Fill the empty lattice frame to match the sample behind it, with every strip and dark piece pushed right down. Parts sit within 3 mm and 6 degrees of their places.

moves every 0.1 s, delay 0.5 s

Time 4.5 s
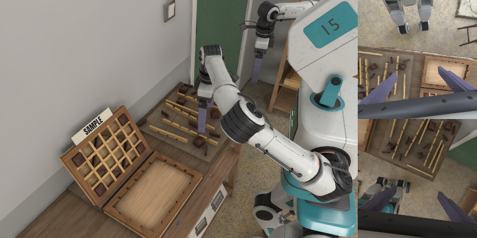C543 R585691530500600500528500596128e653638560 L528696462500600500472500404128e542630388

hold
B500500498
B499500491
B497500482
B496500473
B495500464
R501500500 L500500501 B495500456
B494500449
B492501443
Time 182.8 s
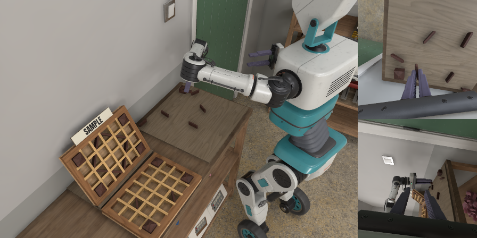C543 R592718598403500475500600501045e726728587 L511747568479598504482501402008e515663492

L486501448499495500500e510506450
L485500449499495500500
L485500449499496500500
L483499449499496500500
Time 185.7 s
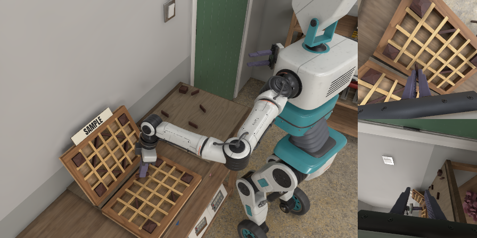C543 R592718598403500475500600501045e726728587 L467752440480598496521500402008e548685411

L500504500
L500504500
L500505500
L500506500
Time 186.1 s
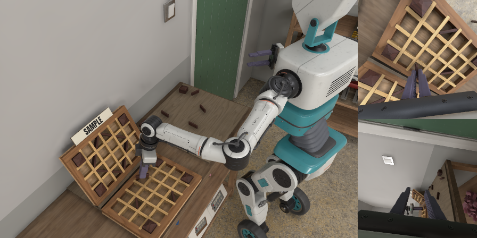C543 R592718598403500475500600501045e726728587 L467754440480598496521500402008e548685411

L500506500
L501505500
L501504500
hold
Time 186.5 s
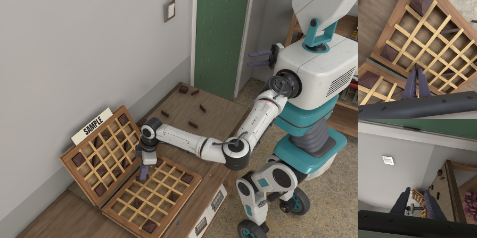C543 R592718598403500475500600501045e726728587 L467756440480598496521500402008e548685411

hold
L501501499499500500510
hold
hold
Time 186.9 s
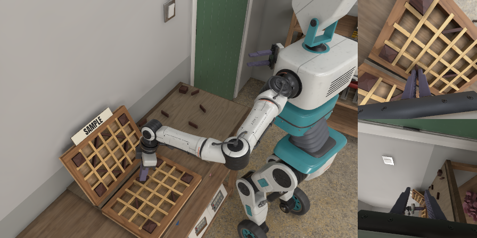C543 R592718598403500475500600501045e726728587 L466758440479598496521500402008e548685411

hold
L500500500500500500482
L499496501
L499493501
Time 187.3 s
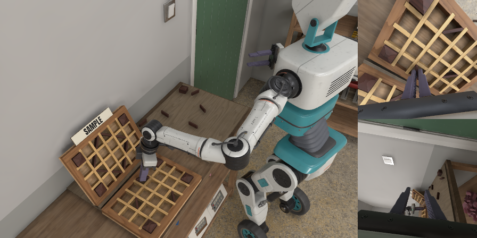C543 R592718598403500475500600501045e726728587 L466759440479598495521500402008e548685411

L500496500
L500502500
L500506500
L499507500e499503501
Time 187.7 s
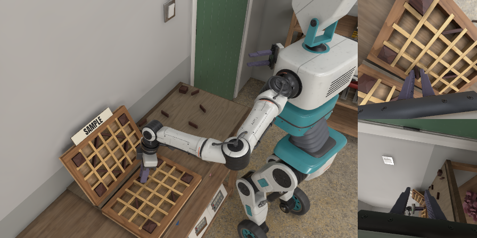C543 R592718597403500475500600501045e726728587 L467759440479598495522500402018e548685411

L500505500
hold
hold
hold
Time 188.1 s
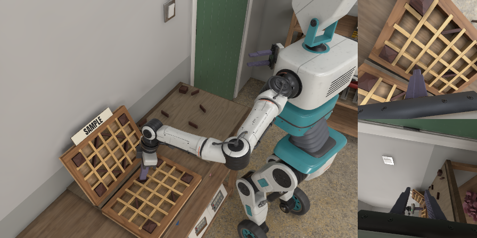C543 R592718598403500475500600501045e726728587 L467758440479598495522500402000e548685411

L501493501
L503483504500501499500
L510480517500505498500
L518483532499509497519e497499502
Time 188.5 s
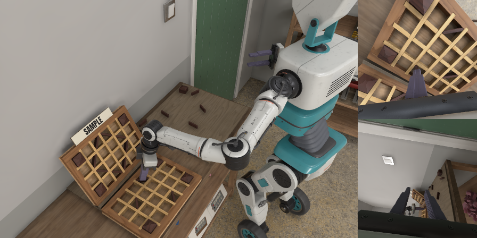C543 R592718598403500475500600500045e726728587 L467759440479598495522500402000e548685411

L522490542498512497500e493499505
L523496548498513497500e488495508
L522500550498514496500e482490512
L521500551499514495500e478489516
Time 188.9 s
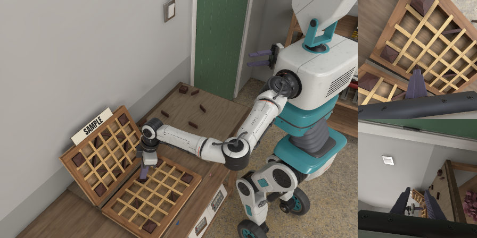C543 R591718597403500475500600501045e726728587 L467756441480598495521500402000e548685411

L519500552499515496500e476488520
L516500553499515496500e474488525
L513500554500515496500
L511500554500514496500
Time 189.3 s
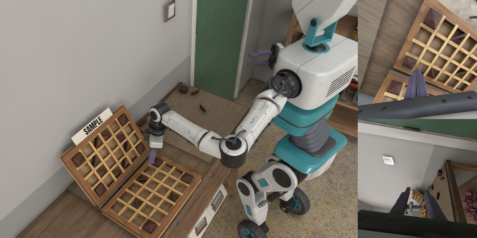C543 R592718598403500475500600501045e726728587 L476751458482598496504497400011e545684413

L509500554500514496500
L507500554500515496500
L504500555500515497500
L502500555500515497500
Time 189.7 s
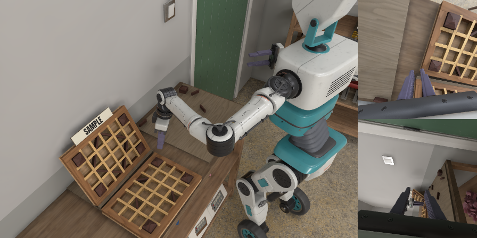C543 R592718597403500475500600501045e726728587 L484751481488599497482494402019e534679421

L499500555501514497500e484488552
L497500554501514497500
L495501549501513498500
L495505541501511498500
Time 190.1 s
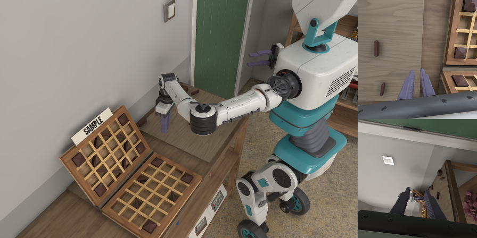C543 R591718598403500475500600501045e726728587 L487751505493600498460495408019e522671438

L496507528501507499500
L497508516501504500500
L498506506
hold
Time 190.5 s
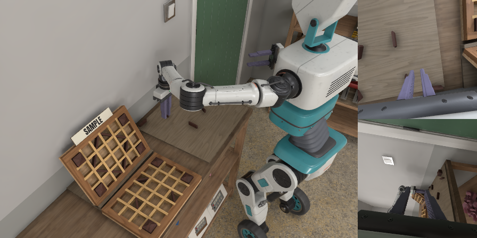C543 R592718598403500475500600501045e726728587 L487751529498600499441497419019e514666461

hold
hold
L500505500
L500511500500499500500
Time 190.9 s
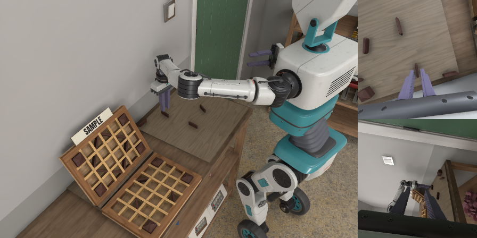C543 R592718598403500475500600501045e726728587 L485754542500600499432499427019e513668475

L500515500
L500514500
L500511500
L500507500
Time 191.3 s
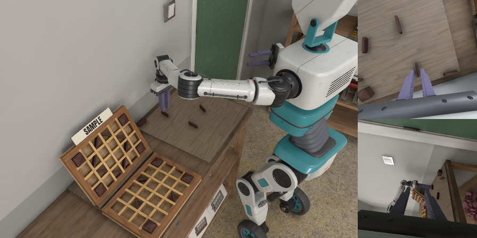C543 R592718598403500475500600501045e726728587 L485754542500600500432499427019e513668475

L500504500
hold
hold
L500500500500500500481
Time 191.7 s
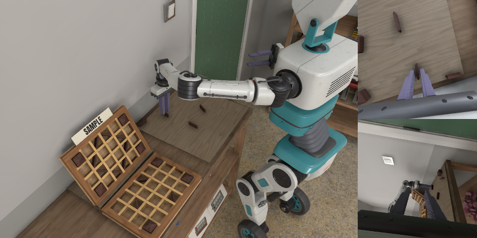C543 R592718598403500475500600501045e726728587 L485760542500600500432500426019e513670476

hold
hold
hold
hold
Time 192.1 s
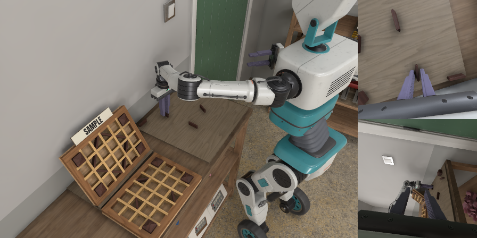C543 R592718598403500475500600501045e726728587 L485762542500600500432499426019e513671476

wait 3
L500489500
L501479498
L502472488500497500500
L504472475500493499500e502487471
L505479461500489499500e504492459
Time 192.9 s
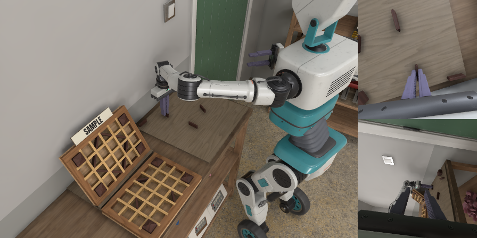C543 R592718598403500475500600501045e726728587 L485762542500600500432499426008e513671477

L506489452500486499500e507499452
L506496448500485499500
L505499447499485499500
L504500446499485500500
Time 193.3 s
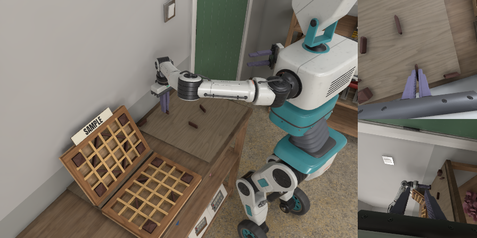C543 R592718598403500475500600500045e726728587 L485754540499600500434499425008e513668473

L502500446499485500500
L501500446499485499500
L499500447500485499500
L498500447500486500500
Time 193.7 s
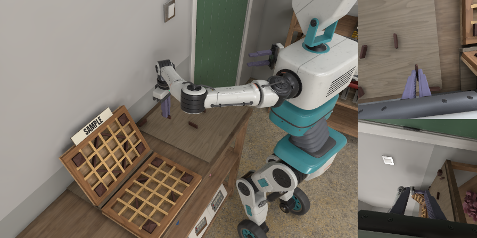C543 R592718598403500475500600501045e726728587 L488748521500600501449501414008e516667452

L497500447499486500500
L495500447499485500500e526516475
L494501447499485499500e526517478
L493501447499485500500e524515482
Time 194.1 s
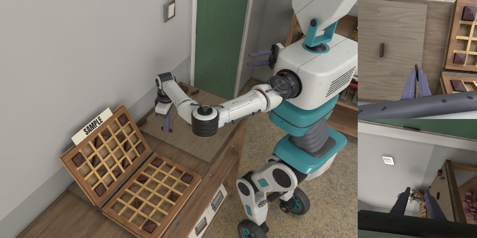C543 R592718597403500475500600501045e726728587 L489748497500600500470500404008e526673432

L492501449499485500500e522512485
L492503453499487500500
L492506461499489500500
L494509474499492500500
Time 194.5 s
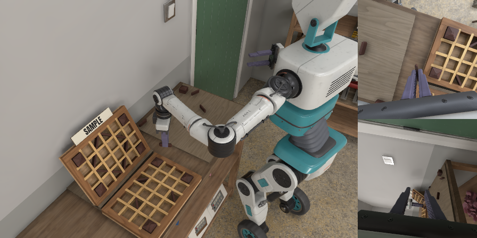C543 R592718598403500475500600500045e726728587 L488748474500600501492501400008e539681417

L497510486
L499506494
L499502499500499501500
L500500500
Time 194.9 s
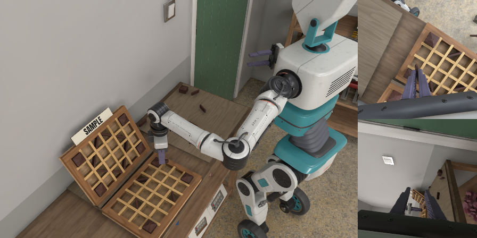C543 R592718598403500475500600501045e726728587 L486749452500600501514501401008e548686411

L500500500500500500500
L500500500
L500502501
L500505500
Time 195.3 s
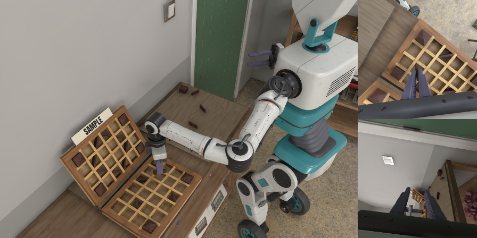C543 R592718598403500475500600501045e726728587 L484752444501600500521500402008e550686409

L500506500
L500506500
L500505500
L500505500
